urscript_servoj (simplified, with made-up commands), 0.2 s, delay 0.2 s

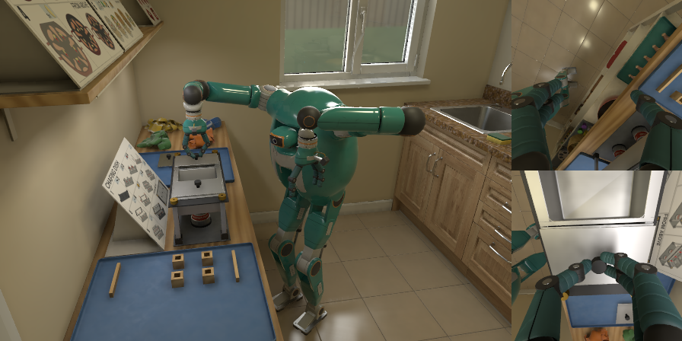R joints 101 51 -67 89 -81 99 -91, 496 -123 208, 2 0 -100, 88 -47 2, 12, tips 0 -14 145, 12 13 145, -12 17 146. L joints 99 99 -75 122 -71 90 46, 359 342 204, 1 1 -100, 100 1 1, 100, tips 0 59 145, 12 -58 147, -12 -58 147. Torso joints 476. Base. Camera 1136 1076 775, -55 -71 -43, -79 62 -1
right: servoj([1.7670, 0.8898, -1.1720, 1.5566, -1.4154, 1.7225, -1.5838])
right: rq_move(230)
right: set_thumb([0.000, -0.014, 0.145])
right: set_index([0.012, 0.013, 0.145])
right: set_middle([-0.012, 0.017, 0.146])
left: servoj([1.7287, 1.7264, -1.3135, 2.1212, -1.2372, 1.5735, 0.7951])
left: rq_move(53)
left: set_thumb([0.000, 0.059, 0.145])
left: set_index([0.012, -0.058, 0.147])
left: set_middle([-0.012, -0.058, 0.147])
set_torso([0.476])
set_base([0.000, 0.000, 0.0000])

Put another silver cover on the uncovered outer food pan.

right: servoj([1.7569, 0.8858, -1.1761, 1.5596, -1.4237, 1.7124, -1.5812])
right: rq_move(255)
right: set_thumb([0.000, -0.001, 0.139])
right: set_index([0.012, 0.004, 0.141])
right: set_middle([-0.012, 0.002, 0.140])
left: rq_move(52)
left: set_index([0.012, -0.058, 0.146])
left: set_middle([-0.012, -0.058, 0.146])
set_base([0.000, 0.000, -0.0001])
